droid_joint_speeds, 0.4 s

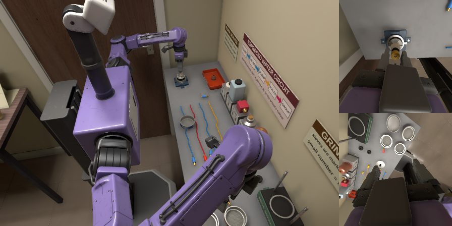R joints 159 75 49 109 -10 -143 138, 399 -381 322, 0 0 -100, -77 -64 0, 94. L joints 122 102 62 113 -54 -118 40, 381 490 116, 0 0 -100, -21 -98 0, 33. Torso joints 725. Base. Camera 259 -596 888, 1 68 -73, 99 -11 -9

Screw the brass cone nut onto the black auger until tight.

[0.00, 0.00, 0.00, 0.00, 0.00, 0.00, 0.00, 0.00, -0.19, -0.02, 0.16, 0.00, 0.00, 0.04, 2.07, 0.65, 0.000, 0.000, 0.000, 0.000]
